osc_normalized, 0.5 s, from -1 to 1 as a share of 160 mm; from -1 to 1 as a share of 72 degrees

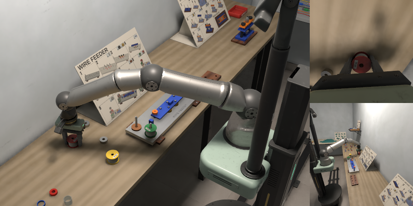R 637 369 13, 0 0 -100, 92 39 0, 50. Base. Camera -342 1155 1201, 45 -63 -63, -82 -58 0

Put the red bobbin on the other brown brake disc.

[-0.212, -0.258, 0.208, 0.000, 0.000, 0.000, 0.27, 0.000, 0.000, 0.000]
